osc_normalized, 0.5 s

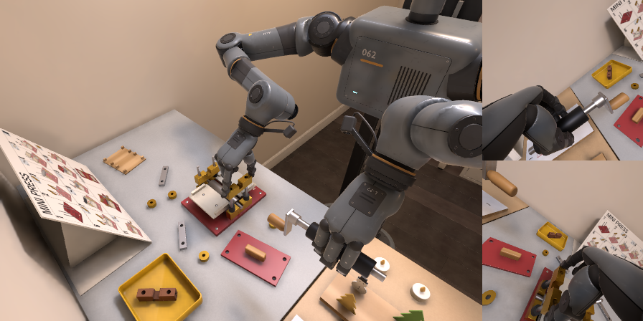R 514 -164 128, 2 -1 -100, 99 -12 2, 55, tips 16 -2 124, 28 94 127, 6 45 63, -14 43 57. L 576 135 245, 0 -1 -100, -100 0 0, 24, tips 17 -25 124, 25 -65 125, 6 -65 124, -14 -65 121. Base. Camera 848 213 666, -50 -53 -68, -71 71 -3

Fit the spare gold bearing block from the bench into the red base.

[-0.001, 0.001, -0.023, -0.001, -0.004, 0.000, 0.18, -0.006, 0.008, -0.003, 0.000, 0.000, 0.000, 0.000, 0.000, 0.000, 0.000, 0.000, 0.000, 0.000, 0.000, 0.000, 0.000, 0.000, 0.000, 0.82, 0.000, 0.000, 0.000, 0.000, 0.000, 0.000, 0.000, 0.000, 0.000, 0.000, 0.000, 0.000, 0.000, 0.000, 0.000]
